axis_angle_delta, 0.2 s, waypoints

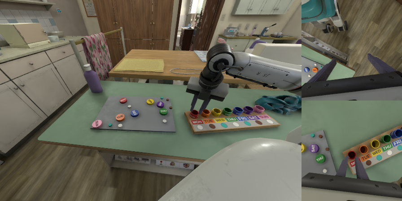R 319 -410 1018, 11 -18 -98, -86 -51 0, 27. L 380 269 1184, 0 0 -100, 0 100 0, 128. Head -32 40. Camera 142 -44 1362, 65 -40 -64, -52 -85 0

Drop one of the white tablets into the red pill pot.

right position: 2.2 4.8 -0.1; rotation: 0.19 0.05 0.98 3.6
left position: 0.0 0.0 0.0; rotation: -0.46 0.27 0.85 0.1
head: 0.2 0.1
